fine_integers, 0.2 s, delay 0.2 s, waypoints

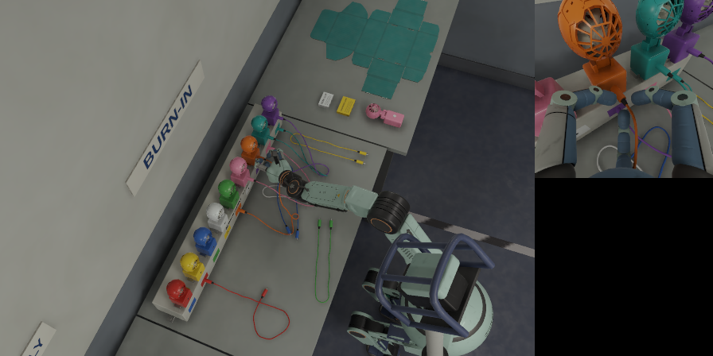R 695 -195 123, 77 -48 -42, -64 -61 -47, 24, tips 0 -20 132, 17 10 132, -17 10 133. Base. Camera 211 709 1868, 22 -42 -88, -92 -40 -4
69473,-19550,12331,22437,-13886,16927,2393,0,-1977,13213,1732,988,13239,-1739,1024,13286,0,0,0

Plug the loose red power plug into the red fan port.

66845,-18504,13331,22437,-13885,16926,2442,0,-1900,13235,1689,978,13225,-1727,926,13271,33,-5,6
